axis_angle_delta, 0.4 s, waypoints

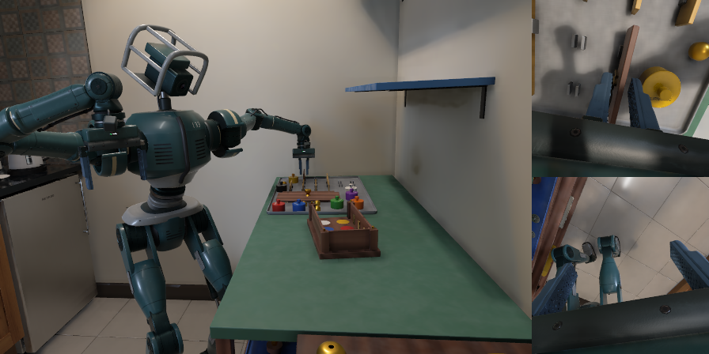R 372 -272 270, 0 0 -100, 0 -100 0, 110. L -87 734 55, 14 -14 -98, -70 -71 0, 21. Base. Camera 1240 -488 443, -78 58 -22, 60 80 -5

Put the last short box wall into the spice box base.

right position: 0.0 0.0 0.0
left position: 0.0 0.0 0.0; gripper: 0.0
base: 0.0 0.0 0.0
